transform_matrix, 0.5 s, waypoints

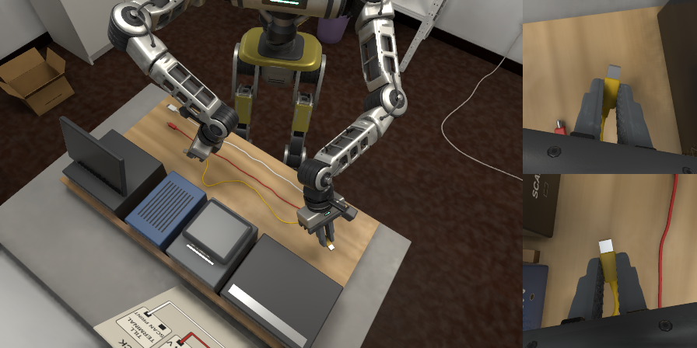R 429 -205 73, -8 -49 -87, -99 15 0, 14. L 633 194 73, 37 33 -87, 66 -75 0, 14. Base. Camera 932 30 889, -49 -3 -87, -14 99 5
right matrix: -0.126 -0.989 -0.077 0.429 -0.857 0.147 -0.495 -0.205 0.501 0.004 -0.866 0.073; gripper: 0.014
left matrix: 0.654 0.658 0.374 0.633 0.570 -0.753 0.329 0.194 0.498 -0.002 -0.867 0.073; gripper: 0.014
base: 0.000 0.000 0.000

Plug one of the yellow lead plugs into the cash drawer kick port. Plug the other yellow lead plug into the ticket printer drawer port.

right matrix: 0.361 -0.908 0.211 0.491 -0.786 -0.418 -0.456 -0.092 0.502 -0.001 -0.865 0.075; gripper: 0.000
left matrix: 0.862 0.102 0.496 0.633 0.089 -0.995 0.049 0.183 0.498 0.002 -0.867 0.075; gripper: 0.000
